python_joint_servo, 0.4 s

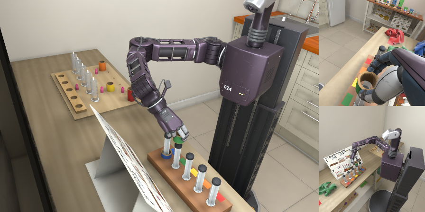R joints 95 37 -96 93 132 -62 -25, 438 -18 192, -42 8 -90, 20 98 0, 34, tips 13 16 104, 20 62 105, 5 63 105, -8 35 47, -18 35 43. Torso joints 634. Base. Camera 1006 381 765, -62 -54 -56, -69 72 6
arm.servo_j([1.653, 0.651, -1.682, 1.627, 2.300, -1.089, -0.439])
arm.gripper.move(0.034)
arm.move_thumb(0.013, 0.016, 0.104)
arm.move_index(0.020, 0.062, 0.105)
arm.move_middle(0.005, 0.063, 0.105)
arm.move_ring(-0.008, 0.035, 0.047)
arm.move_little(-0.018, 0.035, 0.043)
torso.move(0.634)
base.move(0.000, 0.000, 0.000)

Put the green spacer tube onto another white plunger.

arm.servo_j([1.589, 0.654, -1.684, 1.619, 2.278, -1.059, -0.478])
arm.gripper.move(0.019)
arm.move_thumb(0.014, 0.035, 0.099)
arm.move_index(0.019, 0.053, 0.103)
arm.move_middle(0.005, 0.053, 0.102)
arm.move_ring(-0.008, 0.034, 0.047)
